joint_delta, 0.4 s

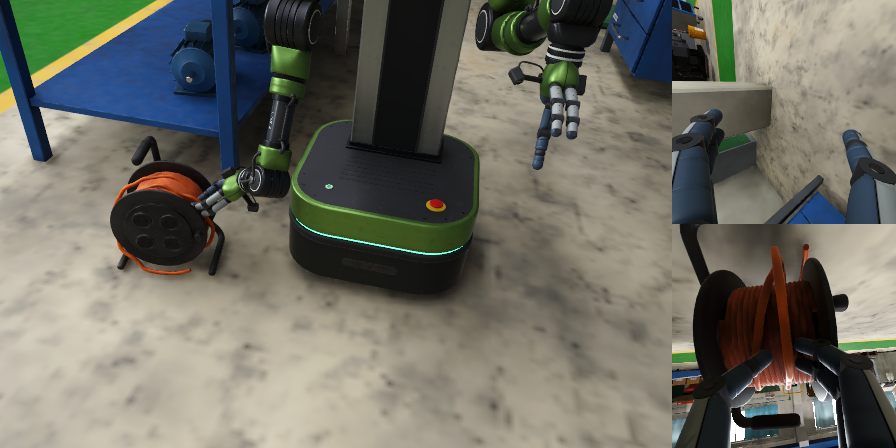R joints 8 7 20 -53 -78 42, 245 -440 204, 14 -81 -57, 99 16 1, 24, tips 0 -22 146, 12 20 146, -12 19 146. L joints 15 -18 140 3 -112 -14, 429 280 604, 77 0 -64, -64 0 -77, 126, tips 0 75 145, 12 -74 147, -12 -74 147. Torso joints 280. Camera 1296 75 1042, -78 -13 -61, -21 98 7

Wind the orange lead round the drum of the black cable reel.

R527369798541442309513t500495500i500508501m500511500 L500500500500500500500
